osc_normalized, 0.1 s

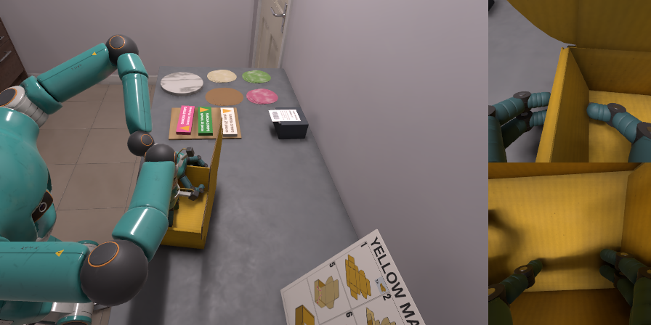R 469 -68 819, 2 -1 -100, -32 -95 0, 74, tips 0 -44 146, 12 47 146, -12 47 146. L 582 49 825, 73 -15 -66, -25 -97 -6, 38, tips 0 28 129, 12 -27 130, -12 -27 131. Base. Camera 495 -587 1537, 23 68 -69, 97 -25 8

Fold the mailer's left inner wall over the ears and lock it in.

[0.000, 0.000, 0.000, 0.000, 0.000, 0.000, -0.16, 0.000, 0.000, 0.000, 0.000, 0.000, 0.000, 0.000, 0.000, 0.000, 0.005, 0.000, 0.028, -0.019, 0.008, -0.023, 0.40, 0.000, 0.000, 0.000, 0.000, 0.000, 0.000, 0.000, 0.000, 0.000, 0.000, 0.000, 0.000]
